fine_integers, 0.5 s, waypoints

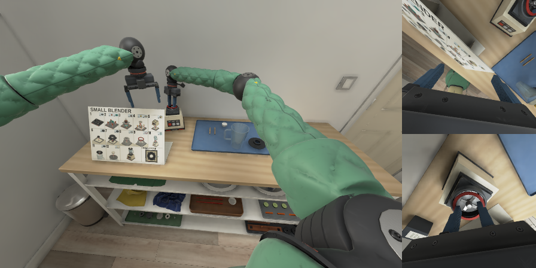R 1020 -224 172, -10 18 -98, -87 -49 0, 37. L 799 -56 320, 0 0 -100, 0 -100 0, 110. Base. Camera 147 -39 596, 71 -34 -62, -42 -91 0
102042,-22412,17189,-26083,15356,2742,3663,79870,-5594,31995,-31393,-7,30,11000,0,0,0

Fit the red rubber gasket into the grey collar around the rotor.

101979,-22396,15549,-26788,15781,807,3946,79823,-5619,32030,-31399,-4,21,11000,-6,4,-1
